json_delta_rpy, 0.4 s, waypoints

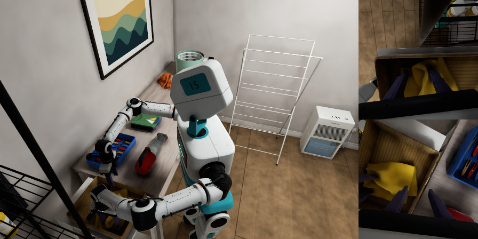R 514 -83 113, 0 0 -100, -28 -96 0, 64. L 541 117 25, 1 3 -100, 90 -43 0, 62. Base. Camera 312 702 1111, -17 -76 -62, -98 22 0

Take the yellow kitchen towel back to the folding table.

{"right": {"position": {"x": 0.0, "y": 0.0, "z": -0.1}}, "left": {"position": {"x": 1.5, "y": -0.7, "z": 0.0}, "grip": 0.40}, "base": {"forward": -0.1, "left": 0.1, "turn_left": 0.0}}
